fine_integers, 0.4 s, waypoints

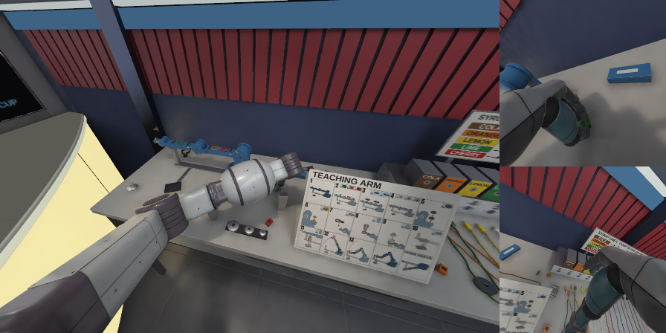R 490 -620 1256, 0 0 -100, 86 -50 0, 119, tips 21 -14 152, 30 130 154, 6 130 154. L 786 -93 872, 0 0 -100, -93 -38 0, 15, tips 21 -40 153, 30 -75 155, 5 -77 154. Base. Head 3 39. Camera 188 5 1479, 78 4 -63, 5 -100 0
49001,-62040,125552,27212,15629,33,11900,2144,-1368,15189,2990,12968,15357,577,13034,15448,78641,-9296,87187,26058,-17489,-58,1541,2118,-4007,15302,2985,-7467,15476,547,-7708,15395,0,0,0,531,6807

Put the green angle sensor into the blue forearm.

48996,-62049,125525,27211,15629,33,11900,2124,-1353,15192,2996,12954,15362,572,13022,15453,80484,-3845,100137,25057,-18872,-75,71,2242,-5423,14911,2992,-6494,15151,569,-7248,15231,16,0,1,528,6808
